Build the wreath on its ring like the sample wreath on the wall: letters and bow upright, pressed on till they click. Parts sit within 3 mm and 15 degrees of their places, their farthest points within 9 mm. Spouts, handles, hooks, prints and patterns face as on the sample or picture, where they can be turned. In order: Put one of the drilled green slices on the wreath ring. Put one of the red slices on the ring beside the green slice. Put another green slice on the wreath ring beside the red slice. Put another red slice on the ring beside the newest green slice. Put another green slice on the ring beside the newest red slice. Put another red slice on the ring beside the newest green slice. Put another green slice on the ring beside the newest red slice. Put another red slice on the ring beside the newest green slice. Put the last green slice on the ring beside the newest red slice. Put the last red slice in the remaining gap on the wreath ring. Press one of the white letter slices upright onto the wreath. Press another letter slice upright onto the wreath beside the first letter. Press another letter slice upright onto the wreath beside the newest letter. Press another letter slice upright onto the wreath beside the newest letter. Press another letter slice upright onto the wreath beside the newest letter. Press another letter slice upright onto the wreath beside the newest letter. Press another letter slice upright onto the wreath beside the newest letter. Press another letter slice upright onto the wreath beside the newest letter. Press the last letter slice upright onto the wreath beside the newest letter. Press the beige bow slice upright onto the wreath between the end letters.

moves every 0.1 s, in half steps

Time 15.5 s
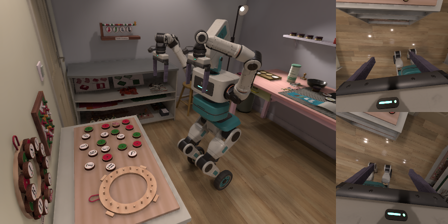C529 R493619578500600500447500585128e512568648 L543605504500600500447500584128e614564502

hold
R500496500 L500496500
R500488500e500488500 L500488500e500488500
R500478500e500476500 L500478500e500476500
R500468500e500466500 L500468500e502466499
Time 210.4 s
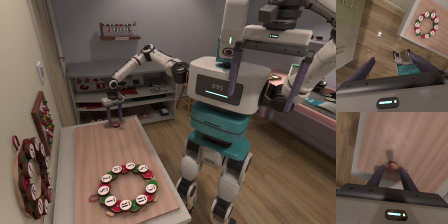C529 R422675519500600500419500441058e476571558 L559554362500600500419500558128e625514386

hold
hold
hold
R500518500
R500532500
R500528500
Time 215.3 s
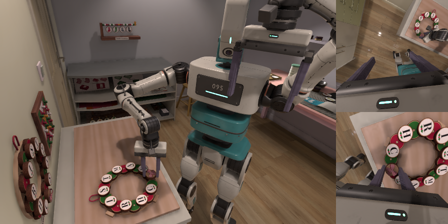C529 R487672406500600500400500504048e450602471 L559554362500600500419500558128e625514386

R500510500
hold
hold
R500500500
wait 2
R500506500e499494498
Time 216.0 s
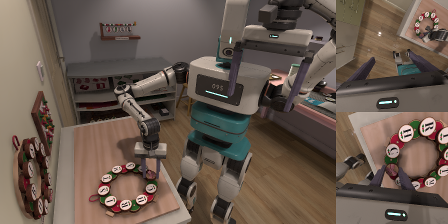C529 R487673406500600500400500504048e450603472 L559555362500600500419500558128e625514386

R500510500
R500512500
R502514504
R502516504
R500520504
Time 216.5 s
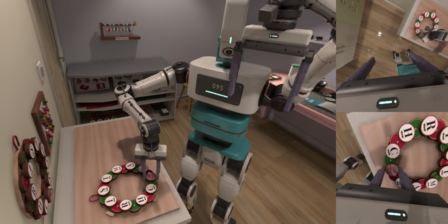C529 R487676406500600499400500504048e450603472 L559554362500600500419500558128e625513386

R500520504
hold
hold
R501512502
R500504500502500499510
R500502500502500499509
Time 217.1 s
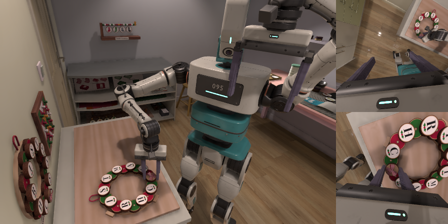C529 R487676406500600499400500504048e450603472 L559555362500600500419500558128e625514386

hold
hold
hold
hold
R500496500
R500482500
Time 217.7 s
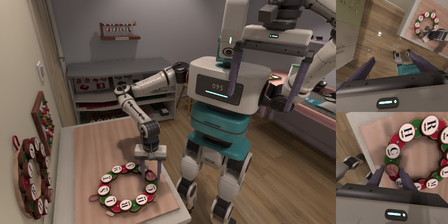C529 R487676406500600500400500504057e451603471 L559554362500600500419500558128e625514386

R500466500
R496464506
R492470512500500500540
R485472524500500500540
R476474535500500500540
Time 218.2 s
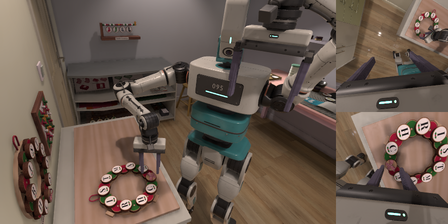C529 R485667409500600500400500504057e448599475 L559555362500600500419500558128e625514386

R470474546500500500540
R463476556500500500540
R455476566502500499540
R452478574502500499531
R449478577
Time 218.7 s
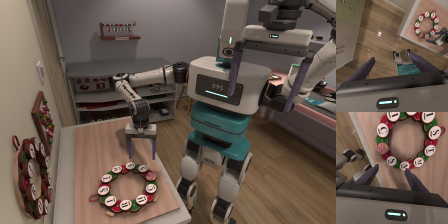C529 R476661423500600499400500504097e444594494 L559555362500600500419500558128e625514386

R449480582
R447482583
R447484583
R447484578
R450486575
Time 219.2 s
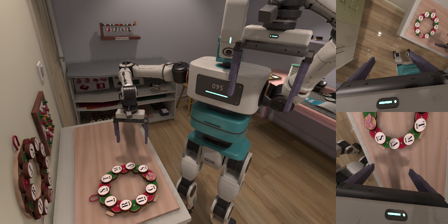C529 R460655447500600499400500504128e448587522 L559554362500600500419500558128e625514386

R456488568
R461488559
R467492550
R472494541
R482496528
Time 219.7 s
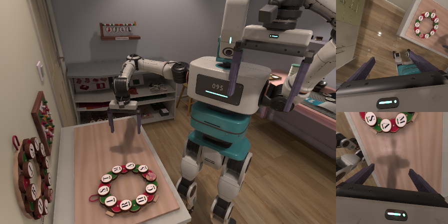C529 R450653462500600499400500504128e456581537 L559554362500600500419500558128e625514386

R489498516
R494498507
hold
hold
hold
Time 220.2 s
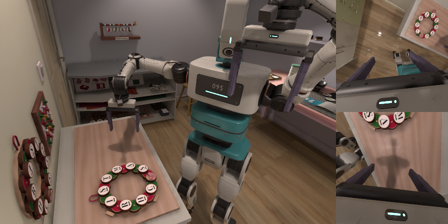C529 R448652464500600500400500504128e457580539 L559554362500600500419500558128e625514386

hold
hold
hold
hold
hold
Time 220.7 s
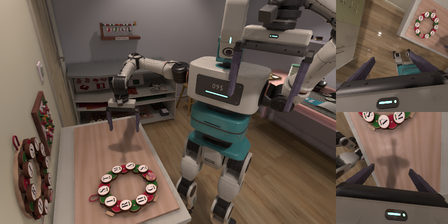C529 R448652464500600500400500504128e457580539 L559554362500600500419500558128e625514386

done
